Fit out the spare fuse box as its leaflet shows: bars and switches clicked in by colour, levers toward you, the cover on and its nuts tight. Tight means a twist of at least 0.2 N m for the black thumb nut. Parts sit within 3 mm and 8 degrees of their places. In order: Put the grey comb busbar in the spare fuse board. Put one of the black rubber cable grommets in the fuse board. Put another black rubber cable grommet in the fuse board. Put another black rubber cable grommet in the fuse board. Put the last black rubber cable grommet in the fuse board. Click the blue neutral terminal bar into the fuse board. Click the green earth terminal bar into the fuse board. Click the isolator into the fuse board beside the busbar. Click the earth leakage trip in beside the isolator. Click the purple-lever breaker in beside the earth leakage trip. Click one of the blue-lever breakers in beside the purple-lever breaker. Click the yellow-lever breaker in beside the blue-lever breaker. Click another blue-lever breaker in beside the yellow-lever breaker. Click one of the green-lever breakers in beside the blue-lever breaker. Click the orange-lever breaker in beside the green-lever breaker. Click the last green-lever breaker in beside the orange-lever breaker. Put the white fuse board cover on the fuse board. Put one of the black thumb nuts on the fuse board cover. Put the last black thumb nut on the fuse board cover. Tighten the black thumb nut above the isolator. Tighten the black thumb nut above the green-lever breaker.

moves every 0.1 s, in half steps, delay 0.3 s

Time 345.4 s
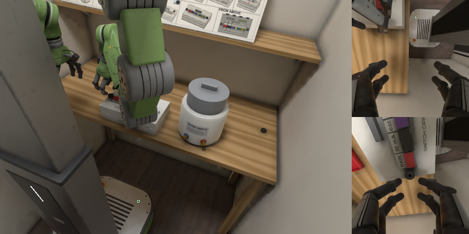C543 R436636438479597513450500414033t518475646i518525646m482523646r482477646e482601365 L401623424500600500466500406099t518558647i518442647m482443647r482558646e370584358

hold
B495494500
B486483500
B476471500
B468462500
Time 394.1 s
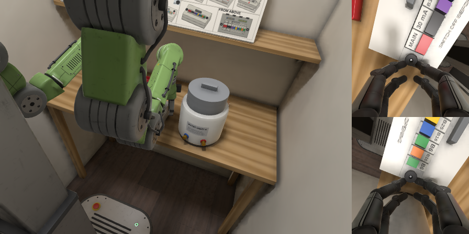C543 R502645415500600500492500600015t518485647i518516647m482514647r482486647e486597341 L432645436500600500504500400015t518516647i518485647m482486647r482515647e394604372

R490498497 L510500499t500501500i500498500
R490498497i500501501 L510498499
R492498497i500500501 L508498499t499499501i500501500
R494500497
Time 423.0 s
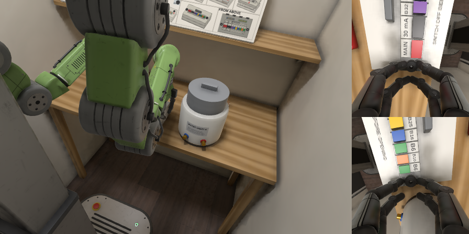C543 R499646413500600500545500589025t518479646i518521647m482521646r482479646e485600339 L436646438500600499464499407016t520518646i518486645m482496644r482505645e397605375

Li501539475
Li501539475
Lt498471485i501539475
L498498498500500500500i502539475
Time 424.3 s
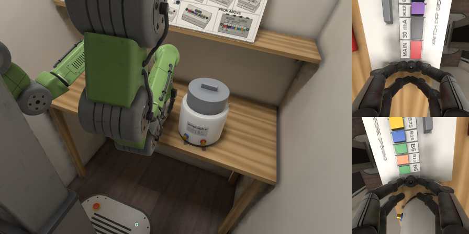C543 R499646413500600500545500589026t518479646i518521647m482521646r482479646e485600339 L436646437501600499464499407017t519519646i518485646m482495644r482506644e397605375

Ri500498500 Lt500502499i500498499m500496500r500504500
Lt499503500i500497500
Li500497500m500499500r500501500
Li500498501m500496501r500504501
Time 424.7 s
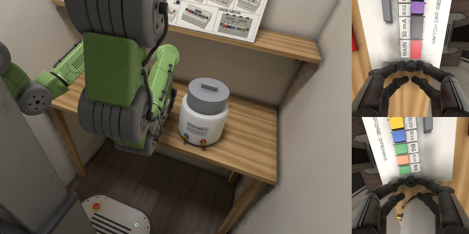C543 R499646413500600500545500589026t518479646i518521646m482521646r482479646e485600339 L436646437500600499464499407022t519521646i518483645m482489645r482511645e397605375

Lt500499501m500492502r500508502
Li500499501m500492502r500508502
Lt500498500m500494501r500506501
hold
Lt500499500
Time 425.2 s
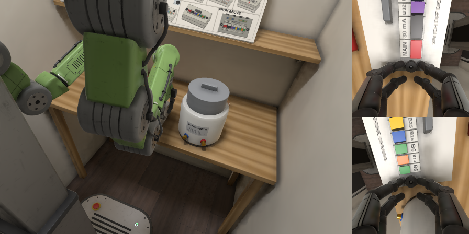C543 R499645413500600500545500589026t518479646i518521647m482521646r482479646e485600339 L436646437500600499464499407026t519522647i518480646m482482646r482518646e397605375

Li500499500
Ri500498499 L492498499502494500500
L478496503502484502500
L468496502502472502500
L465498499500466500500
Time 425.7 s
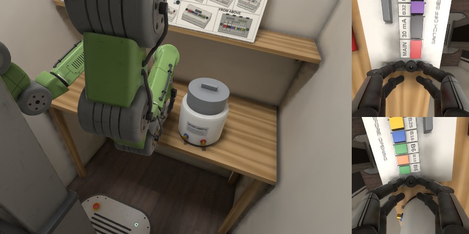C543 R499646413500600500545500589026t518479646i518521647m482521646r482479646e485600339 L436646437501600499465500406026t519521647i518479646m482479646r482521646e396605375

L469500496500478500500
L478498499500500500500
L486498500500512500500
hold
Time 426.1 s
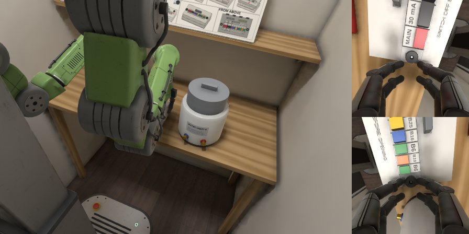C543 R499646413500600500545500589026t518479646i518521646m482521646r482479646e485600339 L429645438500600500483500401026t519521647i518479646m482479646r482521646e395605373

hold
L501500496500496502500
L501498478500470500500t500495500i500505500m500505500r500495500
L503498461500444500500
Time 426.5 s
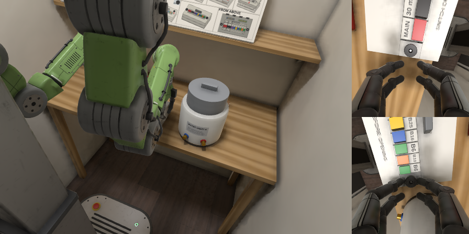C543 R499646413500600500545500589026t518479646i518521646m482521646r482479646e485600339 L428645438500600500478500402026t519521647i518479646m482479646r482521646e394605373

Ri500498500 L506498459500448500500t500495500
L512500468500468500500t500499500i500501500m500501500r500499500
L510500482500486500500t500491496i500513495m500513495r500487495
Lt500499500i500502500m500502500r500498500
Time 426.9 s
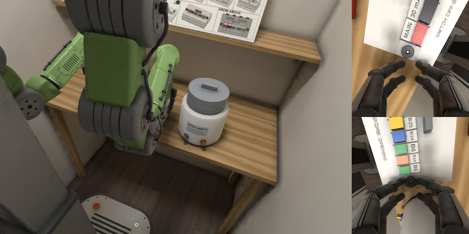C543 R499646413500600500545500589026t518479646i518521646m482521646r482479646e485600339 L428645432500600500507500400017t519516647i518483646m482483646r482517646e392606369

Lt500494498i500509497m500509497r500491497
Lt500488495i500517492m500516492r500484492
Lt500502501i500497502m500497502r500503502
hold
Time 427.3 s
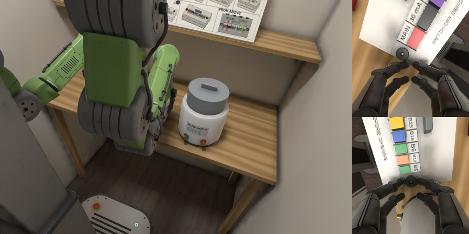C543 R499646413500600500545500589026t518479646i518521647m482521646r482479646e485600339 L430645430500600500513500401007t519512645i518489645m482489645r482511645e392606368

L502498500i500491504
L511498509500494500500
L521500517
L514500524500528500500m500499500
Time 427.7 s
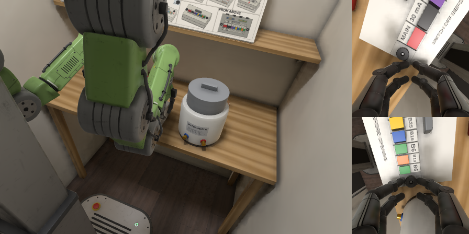C543 R499645413500600500545500589026t518479646i518521647m482521646r482479646e485600339 L430645431500600500513500401009t519513646i518488646m482487646r482513646e392606368

Ri500497499 L510496531500568498500i500494502
L513496537502588498500i500490503
L519496538502594498500i500487504
L527494535502594500500i500482506
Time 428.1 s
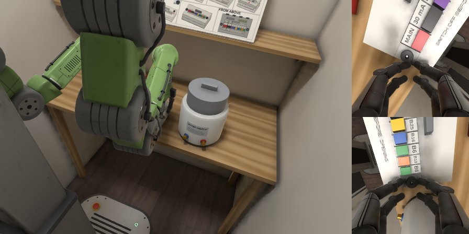C543 R498645413500600500545500589027t518479646i518522647m482521646r482479646e485600339 L430646435500600499494499400003t519514646i518495643m482486647r482514647e394605372

L534494529500592500500i500477508
L537500517500592500500i500475508
Ri500497499 L536502509500586498500i500473509
L525498517500552500500i500496501
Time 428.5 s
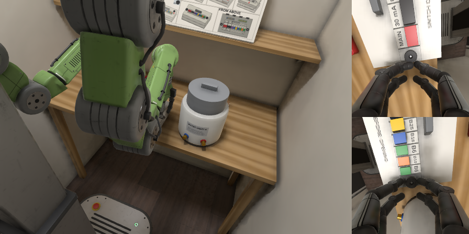C543 R498645413500600500545500589026t518479646i518521647m482521646r482479646e485600339 L433645442500600500435500424000t519514646i518498641m482486647r482514647e397604378

L507500521500508500500t500495499i500505499
L477500511502454500500t500493498i500508498
L452500489502414500500i500507498
L448498459502392500500t500499500i500505499
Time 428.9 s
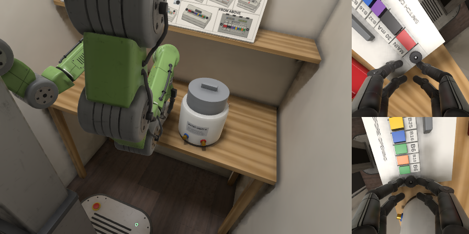C543 R499645413500600500545500589026t518479646i518521646m482521646r482479646e485600339 L438645446500600499412499453023t518517647i518478649m482486647r482514647e400603382

L459498439500384500500t500501500i500503499
L486498429500384500500
Ri500498499 L511498436500392500500t500501500
L526500466500426500500
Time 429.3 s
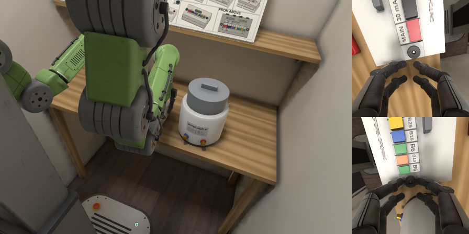C543 R499646413500600500545500589025t518479646i518520646m482521646r482479646e485600339 L429645440500600500463500407012t518513646i518485647m482486647r482514647e395605374

Ri500497499 L524502501
L514500524498524500500
L511498533498566498500
L513496537500588498500i500494503
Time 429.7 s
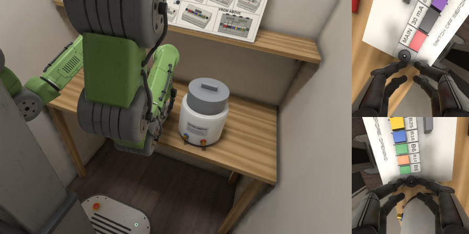C543 R499645413500600500545500589026t518479646i518521646m482521646r482479646e485600339 L431645432500600501515501401010t518514646i518488645m482486647r482514647e393606369

L519496536502594500500i500490504
L527496531500596500500i500487505
Ri500497500 L530496524500596498500i500486504
L535496517500594498500i500485504
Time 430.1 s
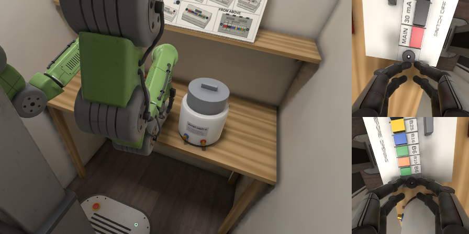C543 R498645413500600500545500589026t518479646i518521646m482521646r482479646e485600339 L431646439500600500463500407004t518514646i518494644m482486647r482514647e396605374

L528496514502586500500i500497501
L519498522502552500500t501494499i500501500
L506498529500508500500t501491498i500505499
L484498518500454500500t501491498
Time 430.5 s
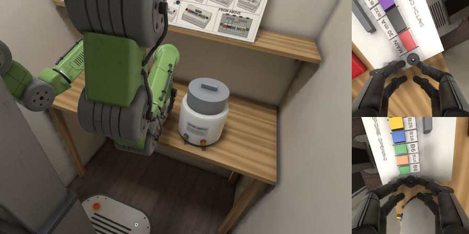C543 R499645413500600500545500589025t518479646i518521647m482521646r482479646e485600339 L437645443500600500415500448025t518521648i518480648m482486647r482514647e399603379

L464498499502414500500t500493498i500503499
L452498476502400500500t500500499
L456498460500402500500t500502500
L475500451500400500500t500503501
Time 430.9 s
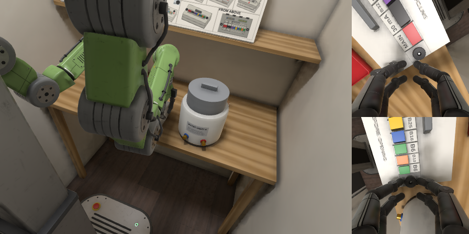C543 R499646413500600500545500589025t518479646i518520647m482521646r482479646e485600339 L435645446500600500429500430011t519512646i518485647m482486647r482514647e399603381

Ri500498499 L493500450500400500500
L509502466500434500500
L518500487500474500500
L518500497
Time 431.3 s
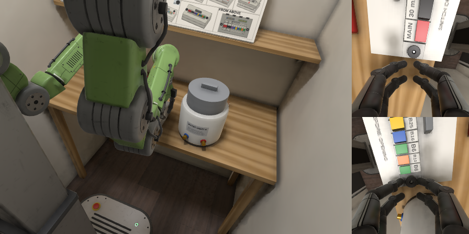C543 R499645413500600500545500589026t518479646i518521647m482521646r482479646e485600339 L429645438500600500492500400012t519514647i518485647m482486647r482514647e394605373

L512500500
hold
L504498499
hold
